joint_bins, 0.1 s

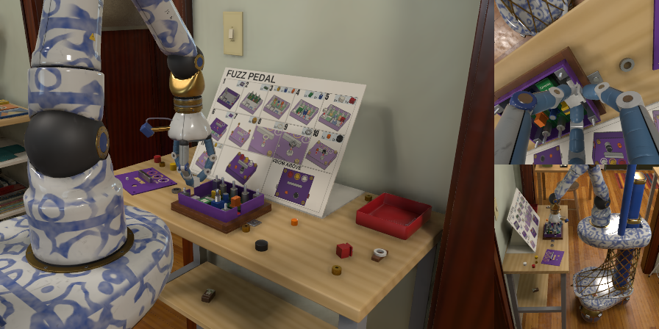R joints -34 15 -22 130 9 36 -20, 389 85 69, 1 -1 -100, 89 45 0, 18, tips 0 -16 147, 15 8 146, -15 9 147. Torso joints 532. Base. Camera -272 -591 432, 74 58 -34, 62 -78 0

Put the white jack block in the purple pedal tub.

128 128 128 128 128 128 128 6 128 128 128 128 128 128 128 128 128 128 128 128 128
